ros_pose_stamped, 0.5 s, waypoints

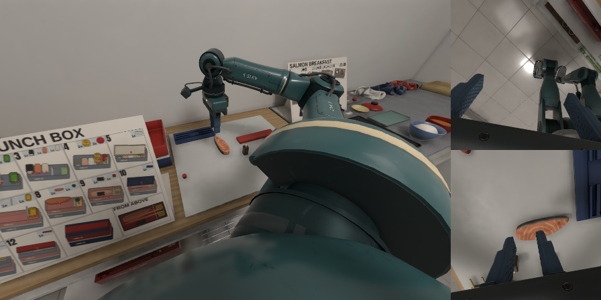R 390 -417 138, 1 0 -100, 86 -50 1, 29. L 273 330 223, 0 0 -100, 0 -100 0, 110. Base. Head -53 42. Camera 80 -67 444, 45 -59 -67, -80 -60 0
right_pose: {position: {x: 0.3898, y: -0.4175, z: 0.1377}, orientation: {x: 0.867, y: 0.498, z: 0.006, w: 0.003}}
right_gripper: {position: 0.0286}
left_pose: {position: {x: 0.2726, y: 0.3305, z: 0.2231}, orientation: {x: 1.000, y: 0.000, z: 0.000, w: 0.000}}
left_gripper: {position: 0.1100}
base: {forward: 0.0000, left: 0.0000, turn_left: 0.000}
head: {pan: -0.927, tilt: 0.733}

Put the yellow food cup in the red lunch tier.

right_pose: {position: {x: 0.2896, y: -0.4864, z: 0.1369}, orientation: {x: 0.991, y: 0.135, z: 0.004, w: 0.001}}
right_gripper: {position: 0.0161}
left_pose: {position: {x: 0.2726, y: 0.3304, z: 0.2233}, orientation: {x: 1.000, y: 0.000, z: 0.000, w: 0.000}}
base: {forward: 0.0000, left: -0.0001, turn_left: 0.000}
